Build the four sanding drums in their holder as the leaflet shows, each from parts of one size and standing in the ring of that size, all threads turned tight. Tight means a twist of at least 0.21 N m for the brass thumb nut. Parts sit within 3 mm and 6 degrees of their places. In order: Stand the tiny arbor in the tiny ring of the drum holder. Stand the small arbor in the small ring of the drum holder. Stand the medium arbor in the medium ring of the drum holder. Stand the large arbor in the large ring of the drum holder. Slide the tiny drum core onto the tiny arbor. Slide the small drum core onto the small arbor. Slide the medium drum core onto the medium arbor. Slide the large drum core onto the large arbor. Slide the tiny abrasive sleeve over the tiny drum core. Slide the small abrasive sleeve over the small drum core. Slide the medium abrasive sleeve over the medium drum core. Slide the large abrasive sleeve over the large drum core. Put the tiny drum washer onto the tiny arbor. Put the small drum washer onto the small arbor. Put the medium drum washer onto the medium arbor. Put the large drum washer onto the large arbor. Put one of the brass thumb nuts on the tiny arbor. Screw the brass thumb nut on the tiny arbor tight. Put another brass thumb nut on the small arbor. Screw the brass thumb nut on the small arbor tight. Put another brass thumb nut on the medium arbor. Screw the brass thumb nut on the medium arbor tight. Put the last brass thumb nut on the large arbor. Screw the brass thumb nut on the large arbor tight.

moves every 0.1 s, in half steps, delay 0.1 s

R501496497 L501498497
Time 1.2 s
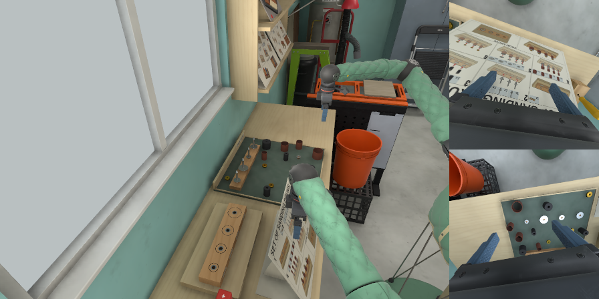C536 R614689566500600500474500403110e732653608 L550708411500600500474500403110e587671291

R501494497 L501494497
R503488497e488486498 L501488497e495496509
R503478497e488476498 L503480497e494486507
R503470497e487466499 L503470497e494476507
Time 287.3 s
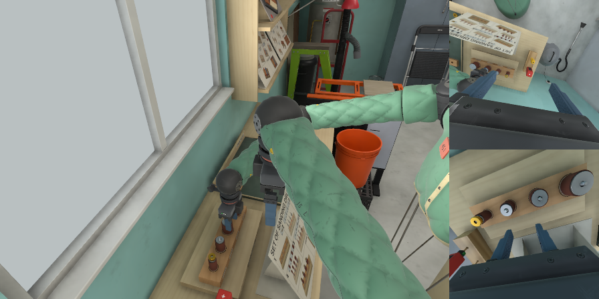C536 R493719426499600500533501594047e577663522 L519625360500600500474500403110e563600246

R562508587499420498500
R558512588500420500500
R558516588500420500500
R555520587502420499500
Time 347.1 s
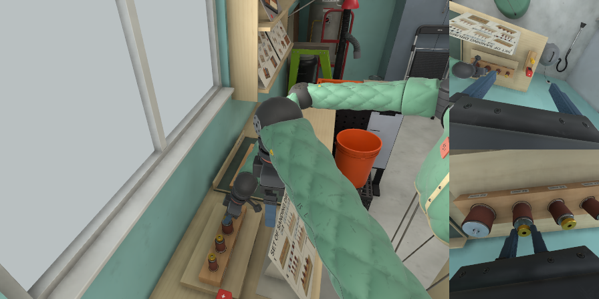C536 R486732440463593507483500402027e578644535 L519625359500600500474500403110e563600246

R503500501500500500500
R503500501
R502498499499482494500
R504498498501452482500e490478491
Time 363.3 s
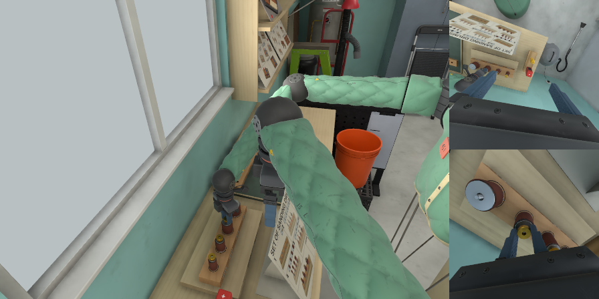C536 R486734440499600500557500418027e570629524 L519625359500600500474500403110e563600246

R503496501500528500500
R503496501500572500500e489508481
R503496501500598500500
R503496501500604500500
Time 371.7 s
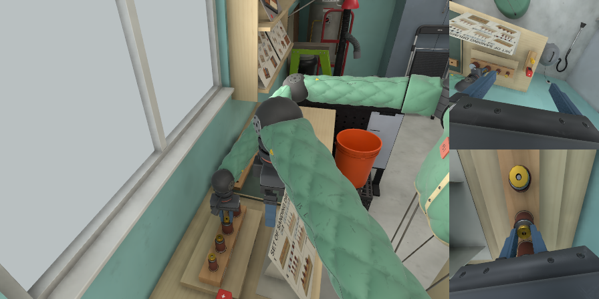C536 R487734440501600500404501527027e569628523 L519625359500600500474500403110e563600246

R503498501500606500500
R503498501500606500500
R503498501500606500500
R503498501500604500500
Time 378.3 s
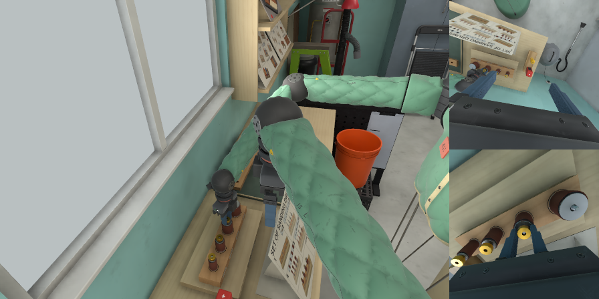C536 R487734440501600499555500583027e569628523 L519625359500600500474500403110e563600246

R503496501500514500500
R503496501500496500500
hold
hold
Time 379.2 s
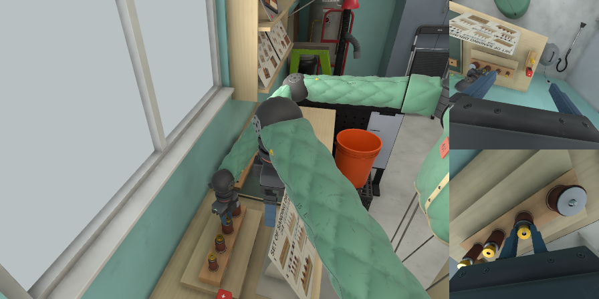C536 R487734440501600499562500579027e569628523 L519625359500600500474500403110e563600246

hold
hold
R503496501500502500510
hold
hold
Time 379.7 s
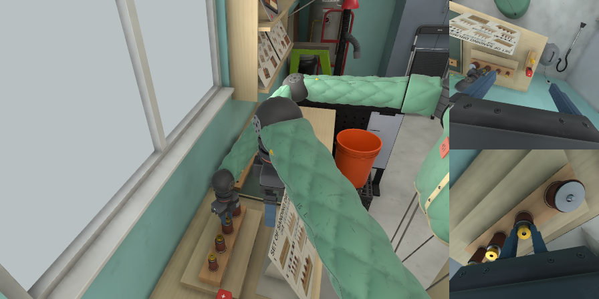C536 R487734440501600499569500573027e569628523 L519625359500600500474500403110e563600246

hold
R503498503501498502500
R503498503501480502500
R503496503501466502463
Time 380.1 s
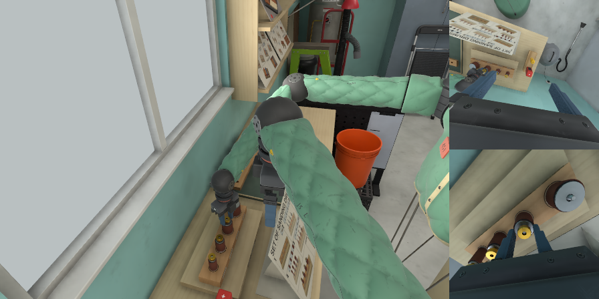C536 R487734440500600499569500573037e569628523 L519625359500600500474500403110e563600246

R503496501501476502500
R503496501500492500500
hold
hold
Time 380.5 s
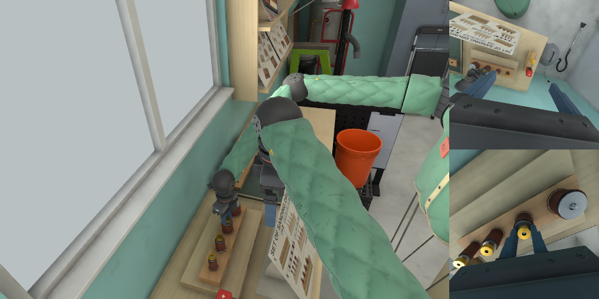C536 R487734440500600500556500583027e569628523 L519625359500600500474500403110e563600246

R504496500500508500500
R504496500500518500500
R503496501500520500500
R503496501500520500500
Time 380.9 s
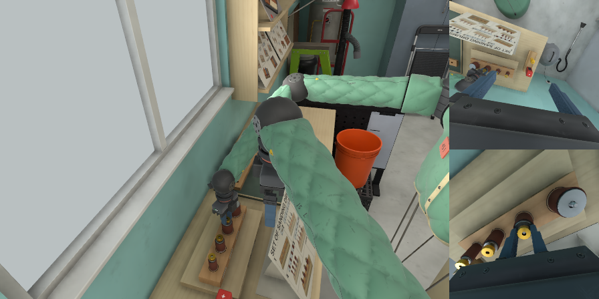C536 R487734440500600500561500580027e569628523 L519625359500600500474500403110e563600246

R503496501500514500500
hold
hold
R503496503500502500514
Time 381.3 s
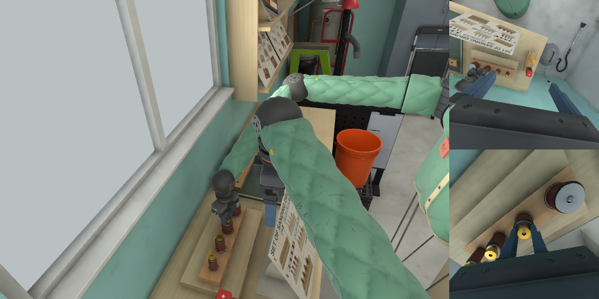C536 R487734440500600500567500574027e569628523 L519625359500600500474500403110e563600246

hold
hold
hold
hold
hold
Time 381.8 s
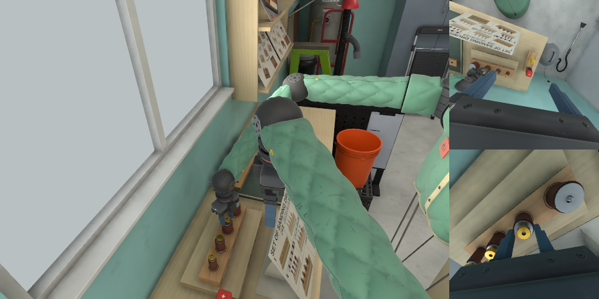C536 R487734440500600500568500573041e569628523 L519625359500600500474500403110e563600246

R503492501
R503486501
R503478501
R503470503500498500500
R509462516500486500500
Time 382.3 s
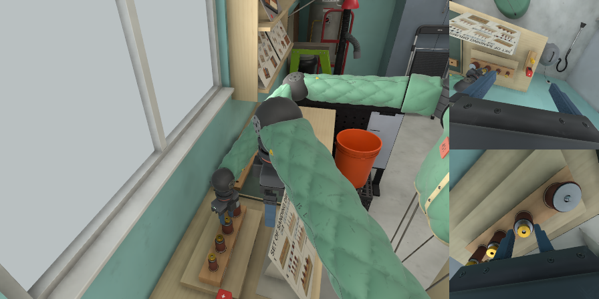C536 R487732440500600500568500573041e569626524 L519625359500600500474500403110e563600246

R518460531498472501507e511482521
R528472560498454501500
R539488585500440500500
R547508597500428500500
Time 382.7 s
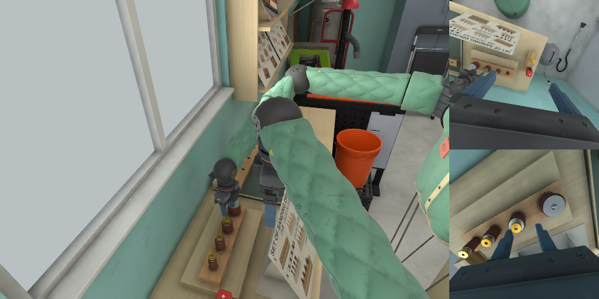C536 R489725445500600500556500583047e574621531 L519625359500600500474500403110e563600246

R546518600500420500500
R545524598500418500500
R545526598500418500500e545510553
R547528597500418500500
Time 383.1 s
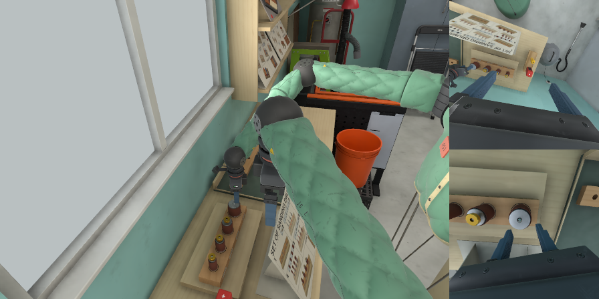C536 R499728468500600500496500600048e586622548 L519625360500600500474500403110e563600245

R546526596500420500500
R547526597502418499500
R547528599500418500500e549516542
R545526598500418500500e547512538
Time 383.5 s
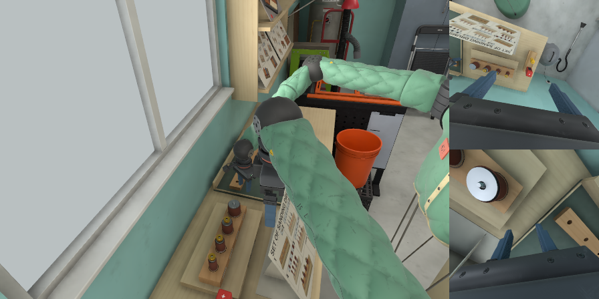C536 R509735490500600500438500578048e599623561 L519625359500600500474500403110e563601245

R545528598500418500500e546514535
R547532599500416500500e551518537
R544524596500418500500e549510533
R545526598500418500500e545512528
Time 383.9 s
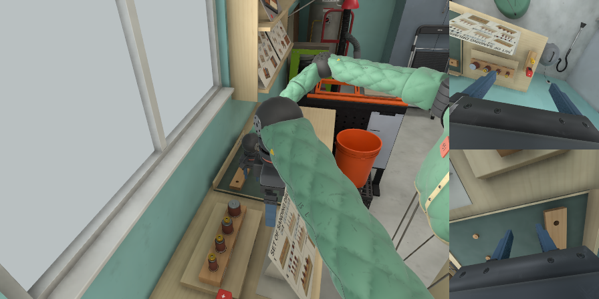C536 R519742511500600499404500527048e612624571 L519625360500600500474500403110e564601245

R545526598500418500500e550512529
R547528597500418500500e543516523
R547528597500418500500e539514520
R543526595500418500500
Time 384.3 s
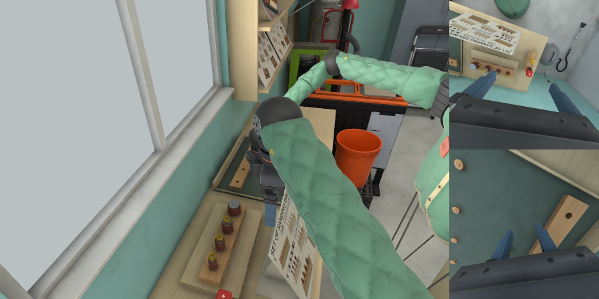C536 R528748533500600499406500466048e626625579 L519625360500600500474500403110e564600245

R540526587502420499500
R534518573501424502500
R528516555500432500500
R520510541502448499500e500506500
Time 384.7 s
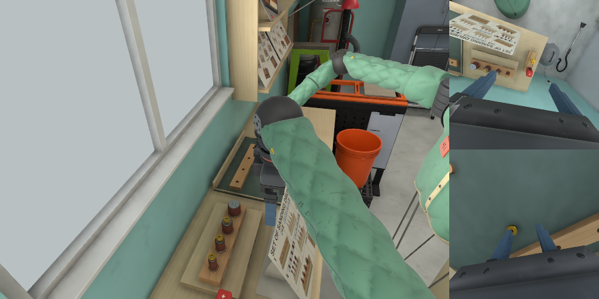C536 R536754552500600500442500418048e637627584 L519625360500600500474500403110e563600245

R514504527500462500500
R507498512500480500500
hold
hold
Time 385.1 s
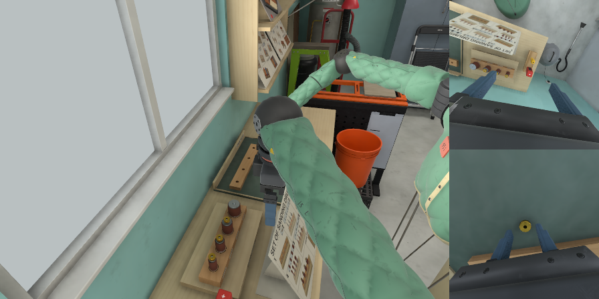C536 R540756559501600499468500405048e640627585 L519625360500600500474500403110e563601245

hold
R502498499
hold
R501498497
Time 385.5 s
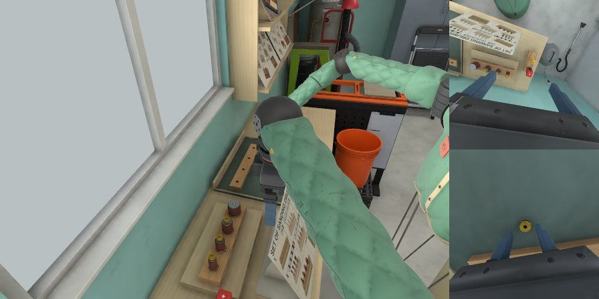C536 R540756559501600500469500405048e640627585 L519625360500600500474500403110e563601245

hold
hold
hold
R503512497
R502526495501500502500
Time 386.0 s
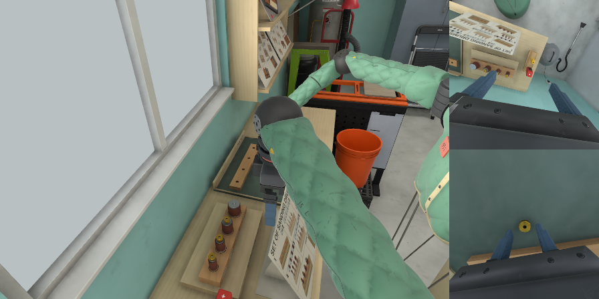C536 R539757559501600500469500405048e640627585 L519625360500600500474500403110e563601245

R501528497
R502522499
R504512498
hold
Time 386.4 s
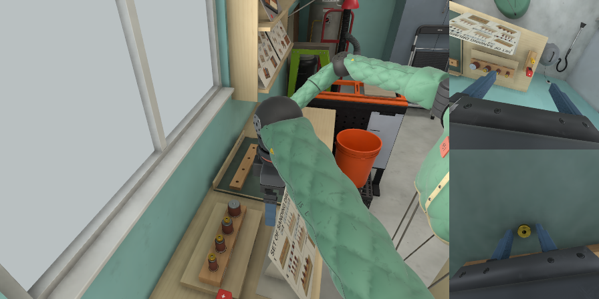C536 R539763558500600500469500405048e638630584 L519625360500600500474500403110e563601245

hold
R501496497500500500460
R502496499500500500460
R502498499500500500461
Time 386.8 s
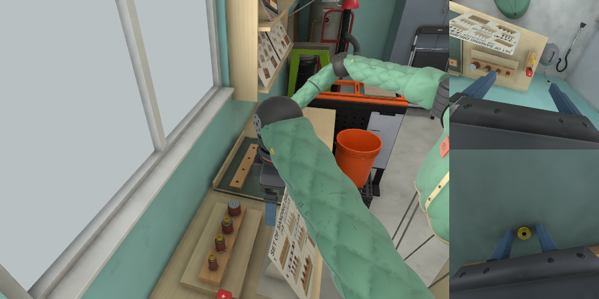C536 R539763558500600500469500405040e638631584 L519625360500600500474500403110e563601245

hold
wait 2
R502490499
R500480496
R493468483
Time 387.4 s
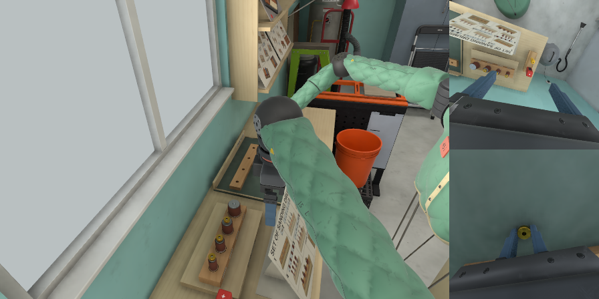C536 R539763558500600500469500405027e638631584 L519625360500600500474500403110e563601245

R485460465
R475454441e455484482
R465454419
R458454407
